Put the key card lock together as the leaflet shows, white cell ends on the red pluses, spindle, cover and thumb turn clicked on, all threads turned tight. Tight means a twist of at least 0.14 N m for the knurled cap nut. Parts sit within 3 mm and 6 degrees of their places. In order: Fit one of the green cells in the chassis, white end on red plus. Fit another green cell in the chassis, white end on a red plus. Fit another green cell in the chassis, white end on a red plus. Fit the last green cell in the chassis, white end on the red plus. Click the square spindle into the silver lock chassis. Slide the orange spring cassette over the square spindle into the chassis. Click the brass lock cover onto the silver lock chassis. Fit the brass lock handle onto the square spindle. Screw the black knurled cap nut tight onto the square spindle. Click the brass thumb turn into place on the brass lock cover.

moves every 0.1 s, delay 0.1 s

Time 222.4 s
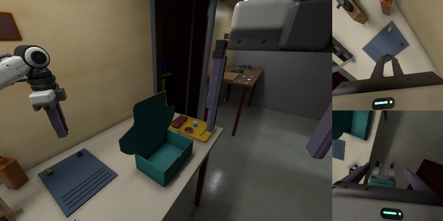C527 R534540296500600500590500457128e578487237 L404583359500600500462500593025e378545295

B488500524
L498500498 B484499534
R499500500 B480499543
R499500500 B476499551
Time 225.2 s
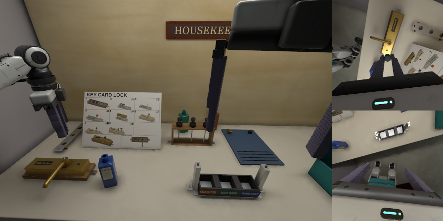C527 R534540296500600500590500457128e578487237 L404583359500600500461500592025e378545295

L500500500500501500500
hold
hold
L497500500500497500500
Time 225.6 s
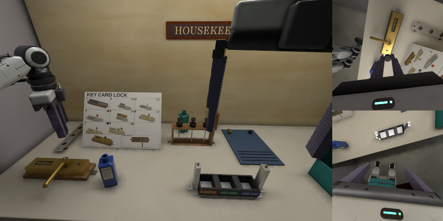C527 R534540296500600500590500457128e578487237 L404583359500600500462500593025e378545295

L493504500500494500500
L488522501500490500500
L483542501500486500500
L482549501500485500500
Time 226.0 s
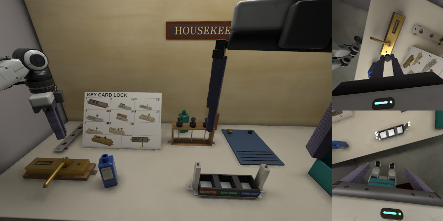C527 R534540296500600500590500457128e578487237 L401587359500600500454500589025e377546293

L484546501501486499500
L490536500501491499500
L495524500501496500500
L498512500
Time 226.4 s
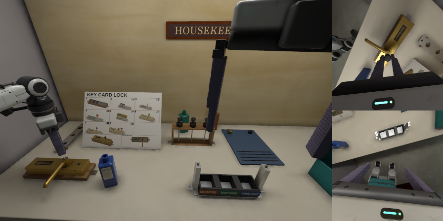C527 R534540296500600500590500457128e578487237 L395607359501600500438500578025e374548288

hold
hold
hold
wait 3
L501504500
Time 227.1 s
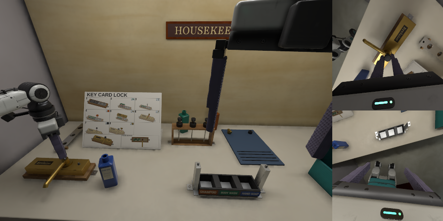C527 R534540296500600500590500457128e578487237 L394610359500600500437500578025e373548287

L502508500499499500500
L501509500
L500507500500500500500
hold
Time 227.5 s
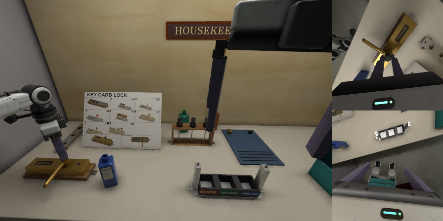C527 R534540296500600500590500457128e578487237 L394613359500600499437500577025e374548287

hold
hold
L500502500500522500500
L500502500500543500500
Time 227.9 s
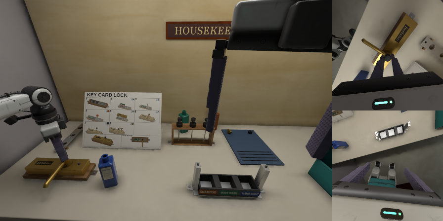C527 R534540296500600500590500457128e578487237 L394613359500600500437500577025e373548287

L500502500500551500500
L500502500500553500500
L500502500500553500500
L500502500500553500500
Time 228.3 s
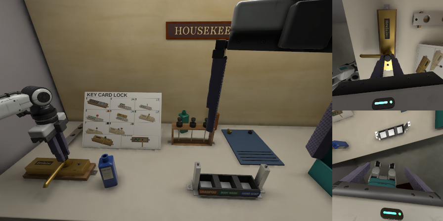C527 R534540296500600500590500457128e578487237 L394613359500600500502500600025e373548287

L500502500500553500500
L500502500500553500500
L500502500500552500500
L500502500500552500500
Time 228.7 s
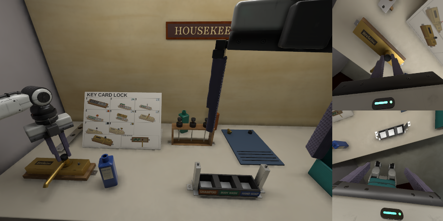C527 R534540296500600500590500457128e578487237 L394613359500600500572500569025e373548287

L500501500499553500500
L500501500499553500500
L500501500500553500500
L500501500500552500500
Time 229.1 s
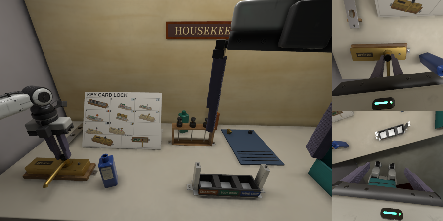C527 R534540296500600500590500457128e578487237 L394613359500600499600500498025e374548288

L500501500500552500500
L500501500500552500500
L500501500500552500500
L500501500500552500500
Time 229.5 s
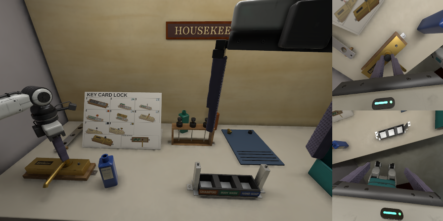C527 R534540296500600500590500457128e578487237 L394613359500600500569500428025e373548287

L500501500500552500500
L500501500500552500500
L500501500499552500500
L500501500499552500500
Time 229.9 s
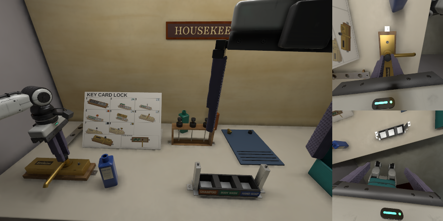C527 R534540296500600500590500457128e578487237 L394613359500600500498500400025e373548287

L500501500500552500500
L500501500500552500500
L500501500500552500500
L500501500500552500500
